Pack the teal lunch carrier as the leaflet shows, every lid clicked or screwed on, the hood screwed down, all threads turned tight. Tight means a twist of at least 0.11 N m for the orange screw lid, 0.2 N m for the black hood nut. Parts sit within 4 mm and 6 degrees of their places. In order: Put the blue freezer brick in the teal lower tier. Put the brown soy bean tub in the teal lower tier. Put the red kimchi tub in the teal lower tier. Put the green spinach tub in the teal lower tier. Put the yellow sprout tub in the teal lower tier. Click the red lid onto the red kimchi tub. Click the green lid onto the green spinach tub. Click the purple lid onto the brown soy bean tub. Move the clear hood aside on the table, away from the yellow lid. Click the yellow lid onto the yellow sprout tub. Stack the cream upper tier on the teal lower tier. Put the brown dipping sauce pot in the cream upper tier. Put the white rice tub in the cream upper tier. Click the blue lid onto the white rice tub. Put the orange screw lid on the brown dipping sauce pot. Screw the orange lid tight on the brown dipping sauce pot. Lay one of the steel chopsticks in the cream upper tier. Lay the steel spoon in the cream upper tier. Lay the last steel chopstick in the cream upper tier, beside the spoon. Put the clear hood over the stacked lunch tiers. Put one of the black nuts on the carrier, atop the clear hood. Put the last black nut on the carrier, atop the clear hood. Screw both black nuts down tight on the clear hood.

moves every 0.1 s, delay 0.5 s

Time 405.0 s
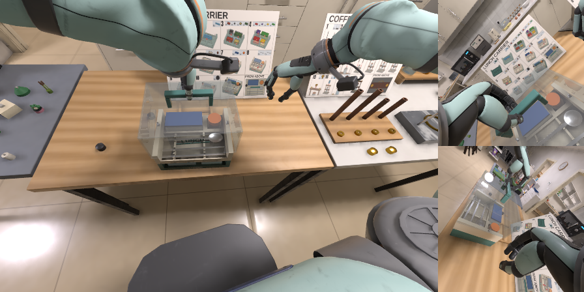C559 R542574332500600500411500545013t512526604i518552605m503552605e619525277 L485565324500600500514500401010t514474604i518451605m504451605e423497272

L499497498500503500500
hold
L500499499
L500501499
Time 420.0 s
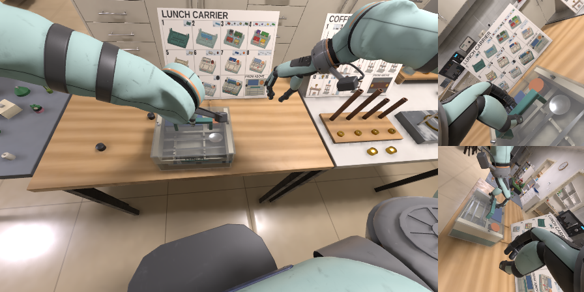C559 R542574332500600500411500545013t512526604i518552605m503552605e619525277 L486589324499600500504500400010t513474604i518451605m503451605e423511280

Lt500501500i500498500m500498500
Lt500502500i500498500m500498500
Lt500505500i500494500m500493500
Li500494500
Lt500502500
hold
Li500499500
hold
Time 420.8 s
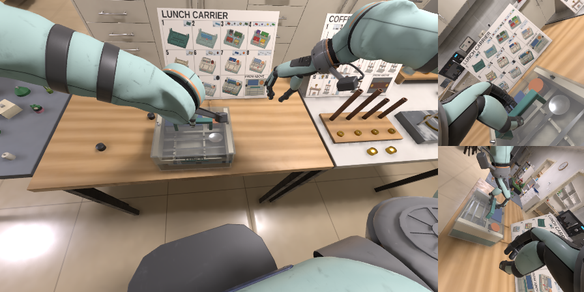C559 R542574332500600500411500545013t512526604i518552605m503552605e619525277 L486590324499600500504500400016t513477604i518448605m503448605e423512281

hold
hold
hold
hold
L499490498
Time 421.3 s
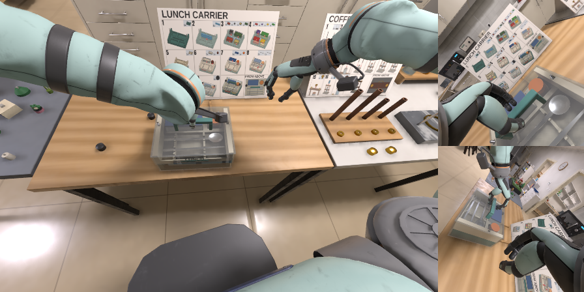C559 R542574332500600500411500545013t512526604i518552605m503552605e619525277 L486590324499600500504500400026t513480604i518442605m503442605e423512281

L498481499501501500500t500503500i500497500m501497500
L492476503500504500500t500507500i500492500m501492500
L484476509500507500500m500493500
L474490516500511500500
L467506522500515500500
L464515524500517500500
L464516523500517500500
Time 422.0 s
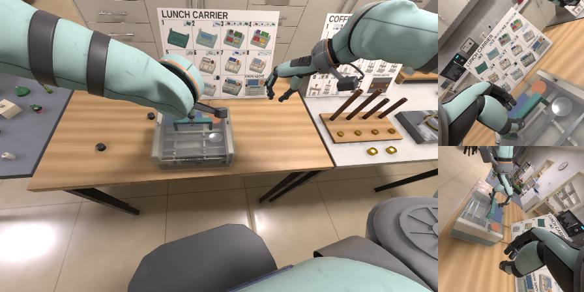C559 R542574332500600500411500545013t512526604i518552605m503552605e619525277 L485585324499600501503501400028t512481604i518440605m503440605e422509279

L464516523500517500500
L464516523500518500500
L464515523501518499500
L464516523501517499500
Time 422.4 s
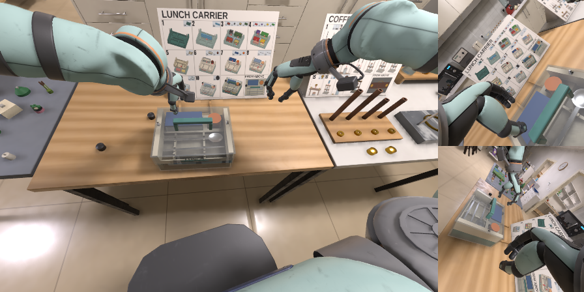C559 R542574332500600500411500545013t512526604i518552605m503552605e619525277 L474583333499600500484500401040t512487604i518434605m503435605e410513276

L464519523501517500500
L467522521501516500500
L476527515501512500500
L485531509501507501500
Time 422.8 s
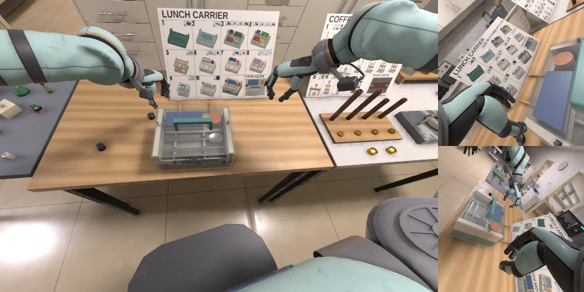C559 R542574332500600500411499545013t512526604i518552605m503552605e620525277 L459591344499600500458499409040t512487604i518434605m503434605e398525273

L492527504501503501500
L498519500
L500510498
hold
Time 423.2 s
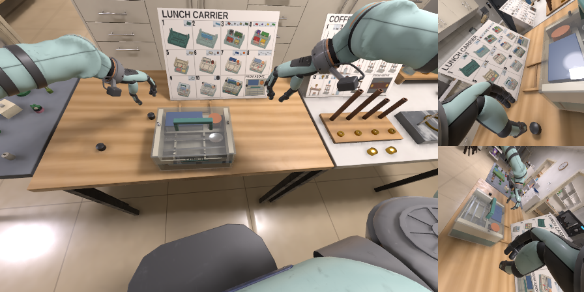C559 R542574332500600500411500545013t512526604i518552605m503552605e620525276 L444600354501600500438500422040t512487604i518434605m503434605e395539273

L500499499500501500500
hold
hold
hold
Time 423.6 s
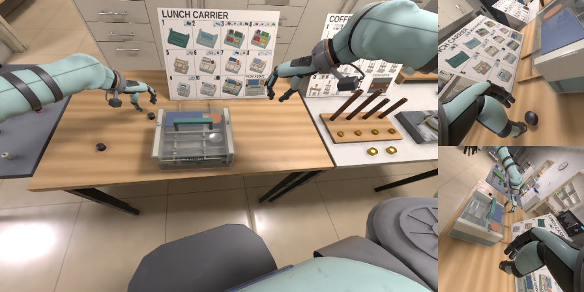C559 R542574332500600500411500545013t512526604i518552605m503552605e620525276 L441611356500600500434500425040t512487604i518434605m503434605e396550274

hold
hold
L500497498
hold
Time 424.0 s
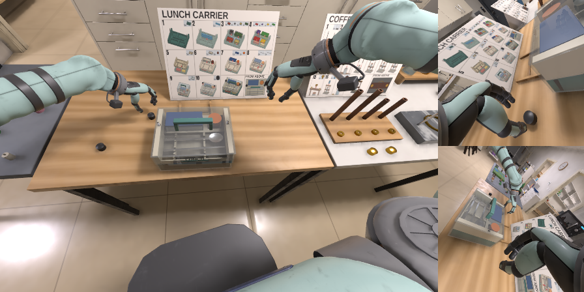C559 R542574332500600500411500545013t512526604i518552605m503552605e620525276 L441612356500600500434500425040t512487604i518434605m503434605e397550274

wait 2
L501505498500499500500
L502512498
L502517498e506509503
L501519498t500497500i500503500m500503500
L500517498t500494500i500505500m500505500
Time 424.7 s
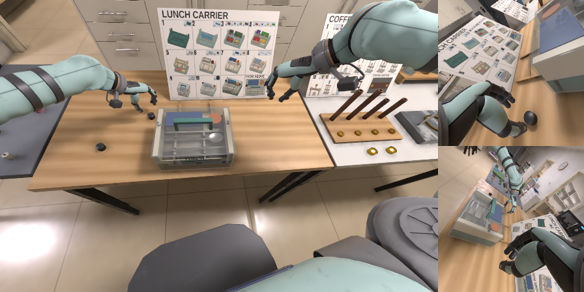C559 R542574332500600500411500545013t512526604i518552605m503552605e620525276 L441612356500600500434500425040t512487604i518434605m503434605e397550274

L500513498
L500507498t500495500i500505500m500505500
Lt500496500i500504500m500505500
Lt500496500i500504500m500505500
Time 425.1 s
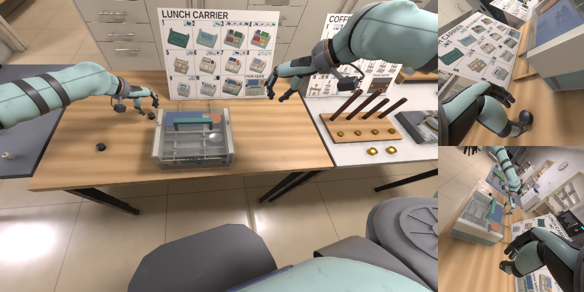C559 R542574332500600500411500545013t512526604i518552605m503552605e620525276 L442617356500600500434500425040t512487604i518434605m503434605e398552275

Lt500496500i500504500m500505500
Lt500496500i500504500m500505500
Lt500501500i500504500m500501500
Lt500497499i500501499m500501499
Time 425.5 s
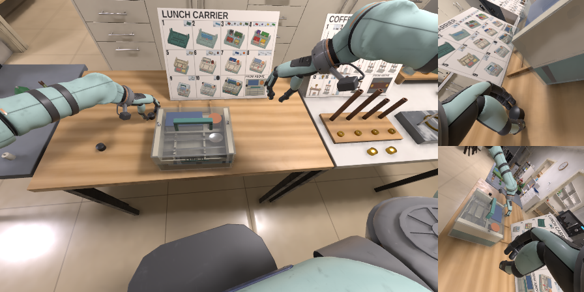C559 R542574332500600500411500545013t512526604i518552605m503552605e620525276 L442623356500600500434500425030t513482605i518439605m503440605e399556275

Lt501490498i499504499m500503499
Lt501486496i499505498
Lt501488497m501504499
Li500507498m501505498
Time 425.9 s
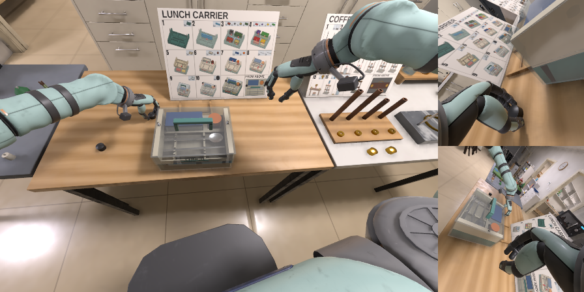C559 R542574332500600500411500545013t512526604i518552605m503552605e620525276 L442623356500600500434500425021t513478605i518444605m503445606e399556275

Li500508498
hold
hold
hold
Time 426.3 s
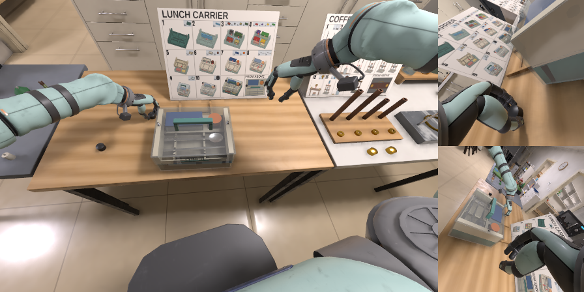C559 R542574332500600500411500545013t512526604i518552605m503552605e620525276 L442623356500600500434500425019t513477604i518444605m503445605e399556275

Le501512498
Le501519496
Le502520496
L499493499
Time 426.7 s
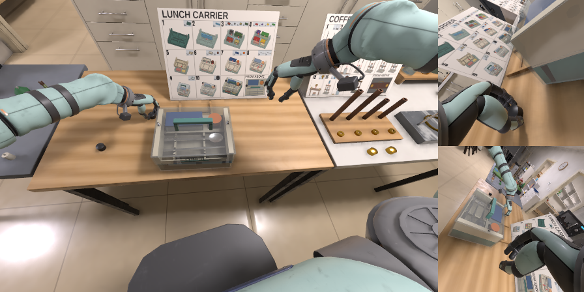C559 R542574332500600500411500545013t512526604i518552605m503552605e620525276 L442623356500600500434500425019t513476604i518445605m504445605e399556275

L500484499
L501471498
L501461498
L506455499500497500500t500488497m500505498
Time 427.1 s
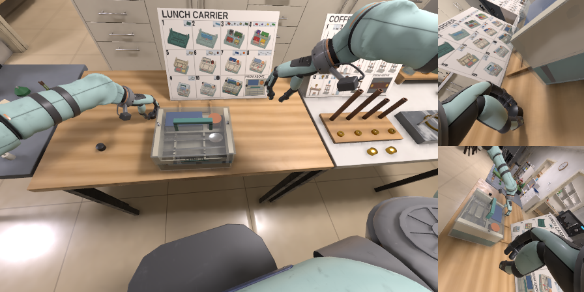C559 R542574332500600500411500545013t512526604i518552605m503552605e620525276 L442623356500600500434500425019t513476604i518445605m504445605e399560274

L514453500500493500500t500487496i499508498m500506498
L523462501500488500500t500488497i499507498m500505498
L532475502500484500500t501487496i499508498m500506498
L537485501500483500500t501485496i500509498
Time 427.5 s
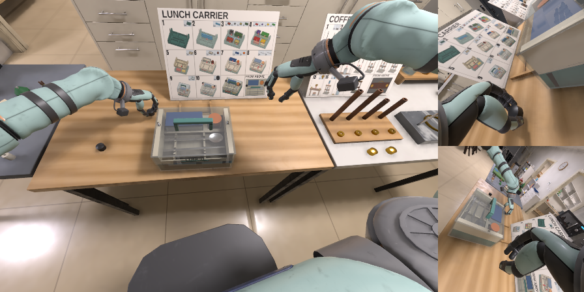C559 R542574332500600500411500545013t512526604i518552605m503552605e620525276 L442617356500600500434500425019t513476604i518445605m504445605e397559273

L538489499500482500500t501484495i500510497
L539490494500482499500
L540491489500482499500
L542491484500482500500
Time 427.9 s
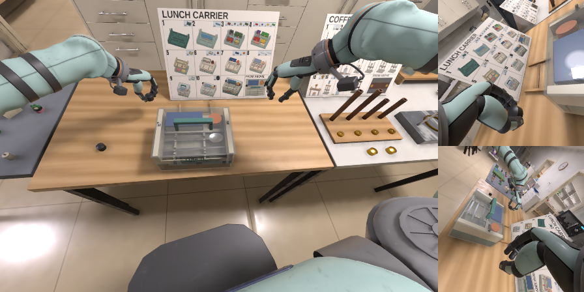C559 R542574332500600500411500545013t512526604i518552605m503552605e620525277 L448599356500600500443500418019t512476604i518445605m503445605e397548275

L543491478500482500500
L544491475500481500500
L545491473500482500500
L545490473500482499500
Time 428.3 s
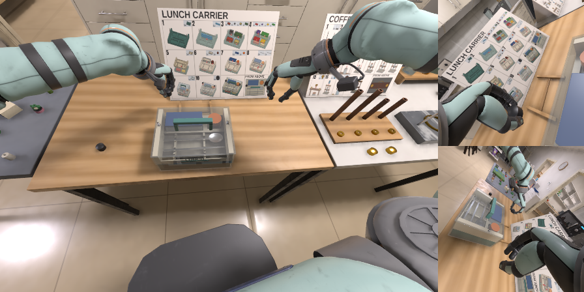C559 R542574332500600500411500545013t512526604i518552605m503552605e620525276 L465594356500600500467500406018t512476604i518445605m503445605e406540280

L544490473500482499500
L540491475500483500500
L536493477500485500500
L527497483500489500500
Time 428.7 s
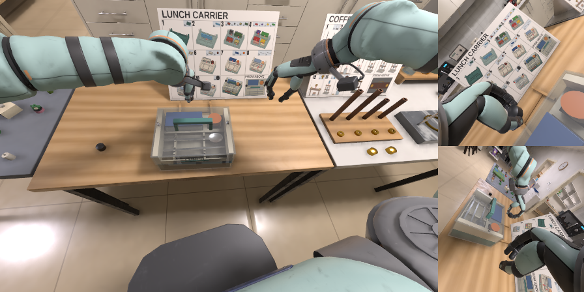C559 R542574332500600500411500545013t512526604i518552605m503552605e620525277 L484591347500600500494500400018t512476604i518445605m503445605e420533285

L516503489500494500500
L507505493499497500500t503485495m501507497
Lt502487497i499508498m501506498
Lt502490497i499506498m501505498
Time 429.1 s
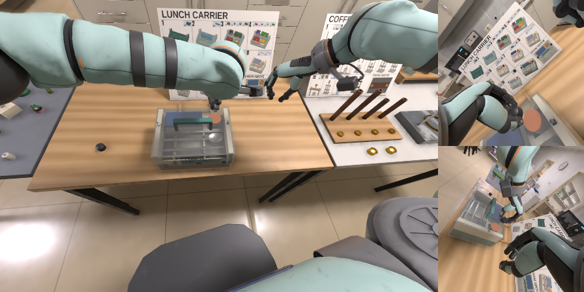C559 R542574332500600500411500545013t512526604i518552605m503552605e619525277 L503587336500600500521500402018t512476604i518445605m503445605e439525287

hold
Lt501489497
hold
hold
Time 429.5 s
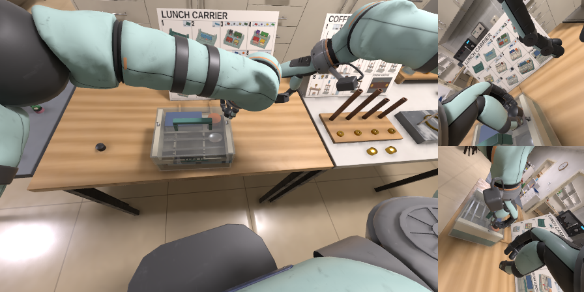C559 R541574332500600500411500545013t512526604i518552605m503552605e619525277 L512588331499600500532500405018t512476604i518445605m503445605e450524286

L499499499
L499501499
L500503499
L500504498
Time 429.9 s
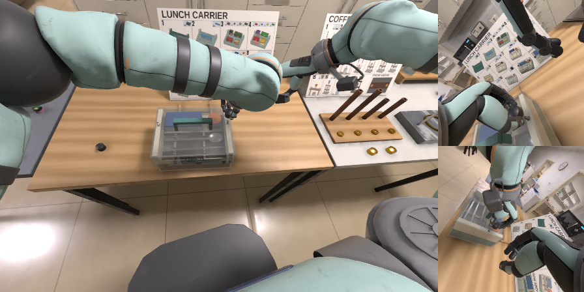C559 R542574332500600500411500545013t512526604i518552605m503552605e619525277 L512588331500600499532500405019t513477604i518445605m504446605e450524286

L499504498
L499504499
L499504499
L499504499
L499504498
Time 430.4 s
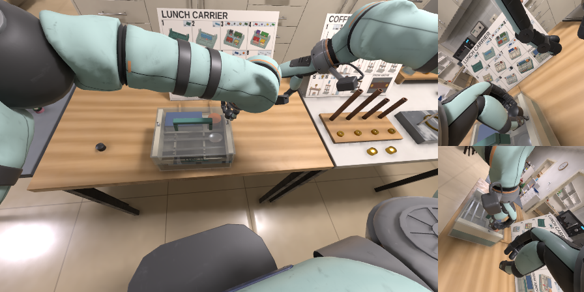C559 R542574332500600500411500545013t512526604i518552605m503552605e619525277 L512590331500600499532500405019t513477604i518445605m504446605e451524287

L499504498
L499504499
L500503499
L500503499
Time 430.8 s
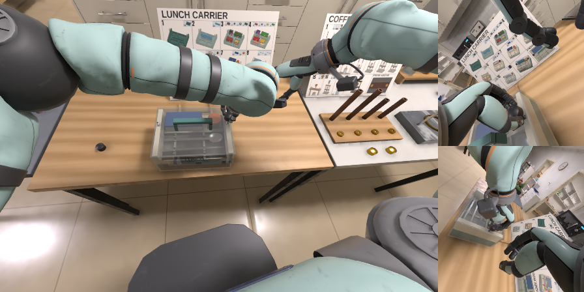C559 R542574332500600500411500545013t512526604i518552605m503552605e619525277 L512592331500600499532500405019t513477604i518445605m504446605e451526287

L499504499t500488497
Lt500486496i500508498
Lt501484495m500506498
Lt502483495i499508498
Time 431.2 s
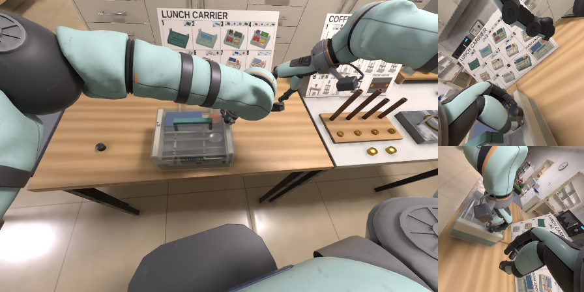C559 R542574332500600500411500545013t512526604i518552605m503552605e619525277 L512595331500600499532500405019t513477604i518445605m504446605e451527287

hold
L500499499501509499500
L499499499501528499500
L499499499500542499500
L499499499500547500500
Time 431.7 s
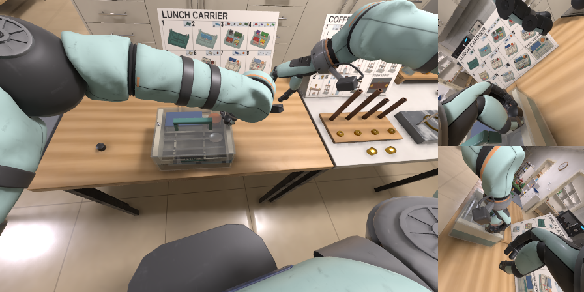C559 R542574333500600500411500545013t512526604i518552605m503552605e619525277 L512596331500600500532500405018t513477604i518446605m503446605e451528288

L500499499501548500500e464519499
L500499499501547499500
L500499499500547499500
L500499500500548500500
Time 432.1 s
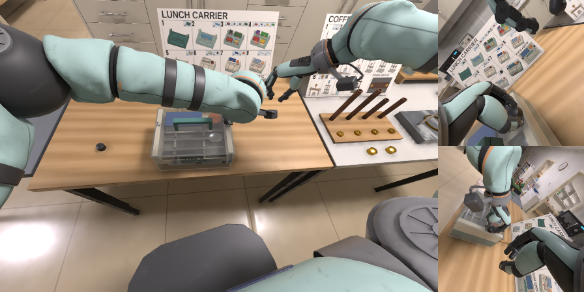C559 R542574333500600500411499545013t512526604i518552605m503552605e619525277 L512596331500600500505500400018t513477604i517446605m503446605e445530288

L500499500500548500500t500484495
L500499500500547499500
L500499500500538498500
L500499500500520498500
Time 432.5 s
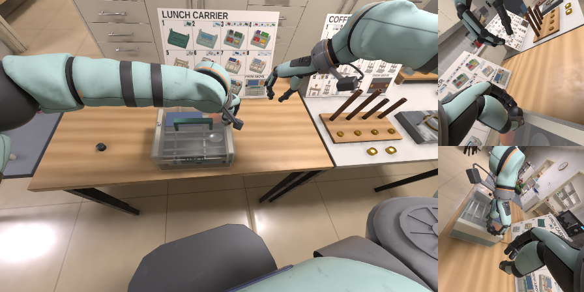C559 R542574333500600500411500545013t512526604i518552605m503552605e620525277 L512596330500600500438500421018t514477604i517446605m503446605e430538288

Lt497483495i500508498m500504499
L500499499501501500500
hold
hold
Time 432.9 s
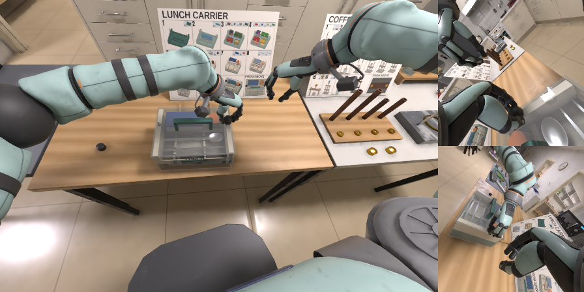C559 R542574333500600500411500545013t512526604i518552605m503552605e620525277 L512596331500600500402500480018t515478604i517446605m503447605e428548288

L500499499
hold
hold
hold
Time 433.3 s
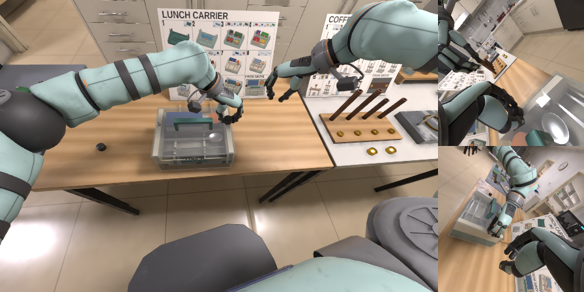C559 R542574333500600500411500545013t512526604i518552605m503552605e620525277 L512596331500600501400501490018t514477604i518446605m503447605e429551288

Lt499489497i500505498m501503499
Lt500497500i500501500m500501500
Lt500501500i500499500m500499500
Lt500501500i500498500m500498500
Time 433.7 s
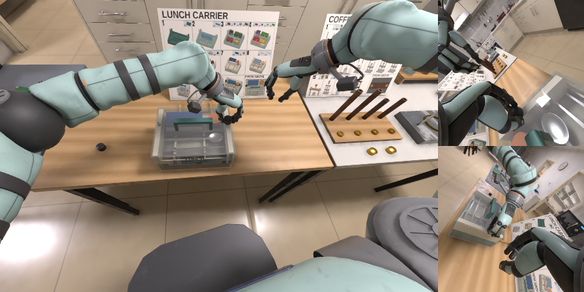C559 R542574333500600500411500545013t512526604i518552605m503552605e620525277 L512596330501600501400501490018t513477604i518446605m503447605e429551288

L499499499t500501500i500498500m500498500
Lt500502500i500497500m500497500
Lt499506500i500493500m500492500
Lt499506500m500492500
Lt499503500i499495500
hold
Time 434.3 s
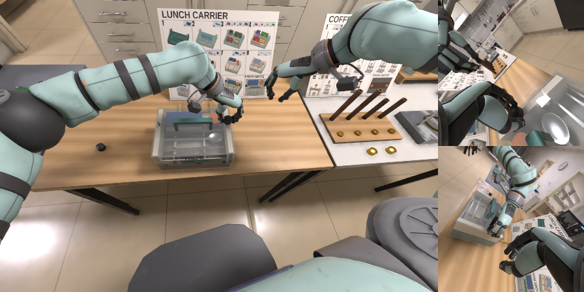C559 R542574332500600500411500545013t512526604i518552605m503552605e619525277 L512596330500600501400501490022t514480605i518445605m503446605e429551288

hold
hold
hold
hold
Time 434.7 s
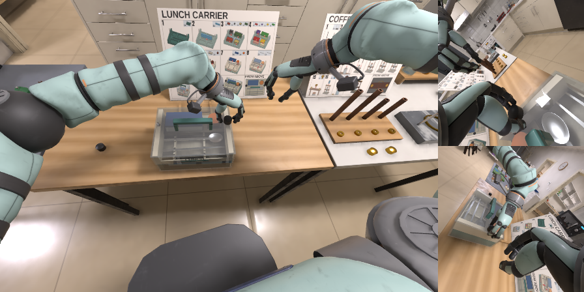C559 R542574332500600500411500545013t512526604i518552605m503552605e619525277 L512596330501600501400501490033t513484605i518439605m503439605e429551288

L500489499
L499479500500499500500t500502500i500498500m501498500
L491472501500497500500
L481470502500493500500m500498500
L468480503500488500500
L457495505500484500500
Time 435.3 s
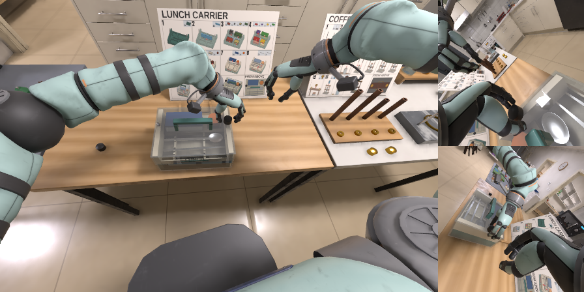C559 R542574332500600500411500545013t512526604i518552605m503552605e619525277 L512596330501600501400501490036t513485605i517437605m503436605e429551288

L453503507499482500500
L453506507499482500500
L454506505500482500500
L454506502500482500500e469494483
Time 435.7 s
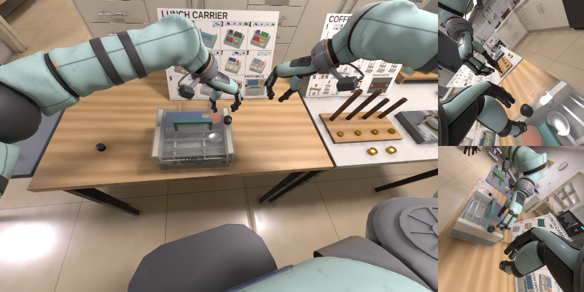C559 R542574332499600500411499545013t512526604i518552605m503552605e619525277 L506584332500600501402501482039t513487605i517435605m504434605e425545287

L454506500499482501500e471493481
L455505499499482501500
L455505497500482500500
L456506494500482500500
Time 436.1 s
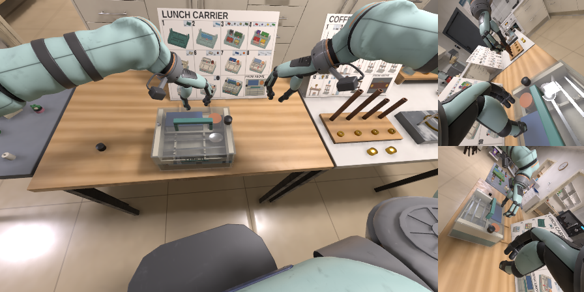C559 R542574332500600500411500545013t512526604i518552605m503552605e620525277 L486586335501600501410501456040t513487605i517435605m503434605e409543282

L457506491500482500500
L458505490500482500500
L459506488499482501500
L460506487499482501500
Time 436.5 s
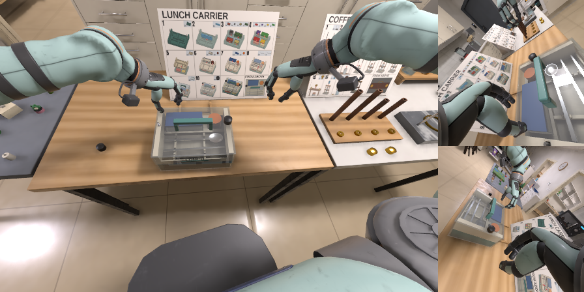C559 R542574332500600500411499545013t512526604i518552605m503552605e620525277 L466589336500600500426500433040t513487605i517435605m503434605e395540273

L460506486500482500500
L459506486500482500500
L459505486499482501500
R499499499t500497500i500503500m500503500 L460505487499482501500
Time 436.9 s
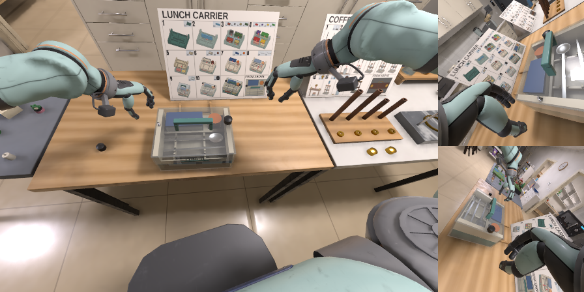C559 R542574332500600500411499545013t512526604i518552605m503552605e620525277 L447593333501600501447501415040t513487605i517435605m503434605e384539262

R493501498t500491500i500509500m500509500 L460507487500482500500
R486504497t500489500i500511500m500511500 L461511487500483500500
R478508497500499500500 L468520489500486501500
R470511497500498500500 L478528492500490501500e498509496
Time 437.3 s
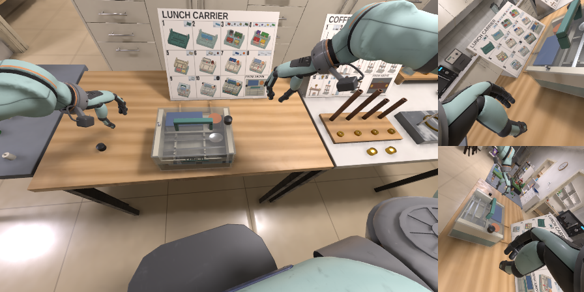C559 R542574333500600500411500545013t512526604i518552605m503552605e620525277 L429596328500600500473500404040t513487605i517435605m503434605e375538251

R464514496 L488528496500495500500
R461515495500499500500i500501500 L496521498
R463513495501498500500 L500511498
R467512495
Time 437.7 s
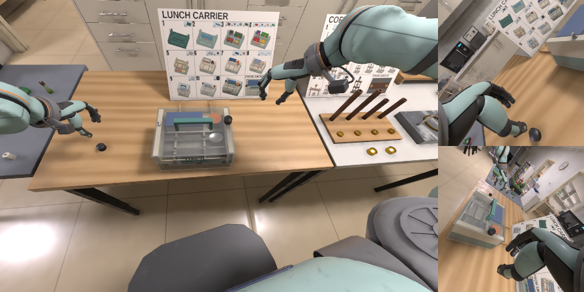C559 R537576332500600500411500545030t512518605i518561605m503561605e619527280 L411601323500600500499500400040t513487605i517435605m503434605e370538240

R475509495
R484506497500499500500
R492502498
hold
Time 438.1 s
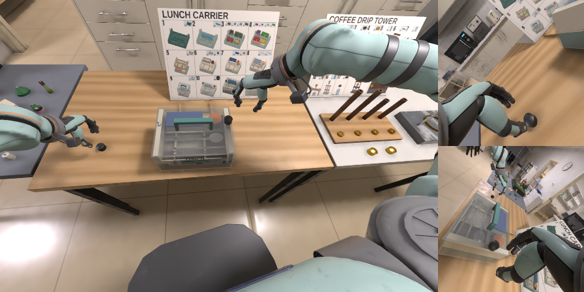C559 R522582331500600500410500543036t512515604i518563605m503563605e612535292 L407612321500600500506500400040t513487605i517435605m503434605e370542238

hold
hold
hold
hold
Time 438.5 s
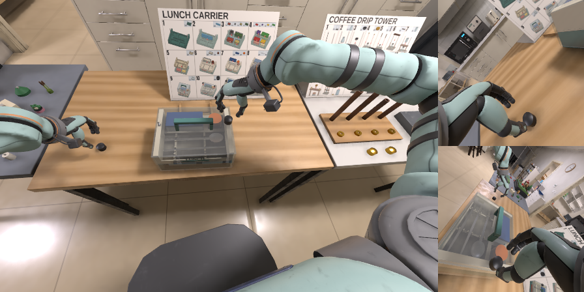C559 R512586330501600500409501541036t512515604i518564605m503563605e604542301 L407612321500600500506500400040t513487605i517435605m503434605e370542239

L501499500
hold
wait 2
R500504499 L501505499500499500500
R500509499 L501512499
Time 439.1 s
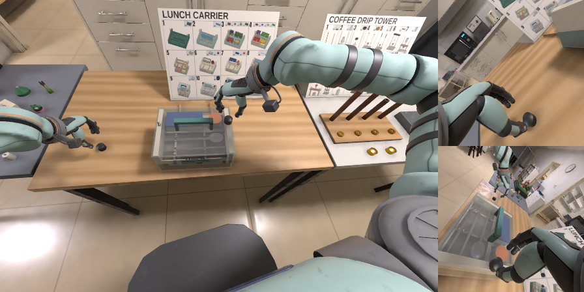C559 R512586330500600500409500541036t512515604i518564605m503563605e604542302 L407612321500600500506500400040t513487605i517435605m503434605e370542239

R500512499 L501517499
R500512500 L501518498t500496500i500502500m500503500
R500512500 L500516499t500494500i500505500m500505500
R500510499500500501500 L500513499m500505500
R500505499 L500507499t500495500i500504500m500505500
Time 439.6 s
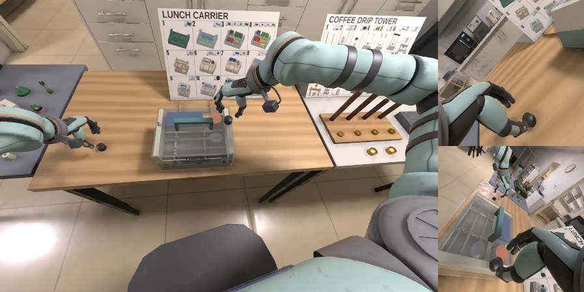C559 R511587330500600500409500541036t512515604i518564605m503563605e604543302 L407613321500600500507500400040t513487605i517435605m503434605e370543239

Lt500495500i500504500m500505500
Lt500495500i500504500m500505500
Lt500495500i500504501m500505500
Lt500495500i500504501m500505500
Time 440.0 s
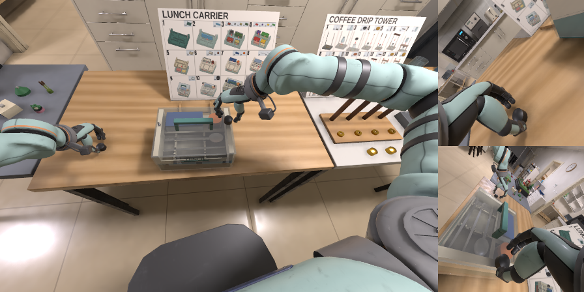C559 R511593330500600500409500541036t512515604i518564605m503563605e604546302 L407621321500600500507500400035t513484605i517437605m503437605e371548240

Lt500498500i500501500m500501500
Lt500492497i500504498m500502498
Lt501485495i500507497m500504498
L501497499t501482494i500510497m501506498
